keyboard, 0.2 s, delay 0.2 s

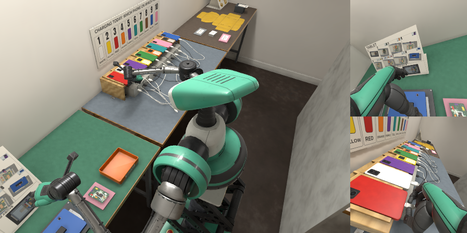R -225 899 1159, -27 94 20, 52 -3 85, 2, tips 15 35 106, 18 58 108, 6 46 63, -10 43 55, -22 42 51. L -382 811 359, 1 98 18, 100 0 -3, 96, tips 15 12 123, 21 -106 124, 4 -106 125, -13 -107 122, -28 -104 102. Base. Camera 1014, 5 72 70, 100 -6 0

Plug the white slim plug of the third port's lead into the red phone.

R> a2 f1 w1 i2 e1 j4 x2
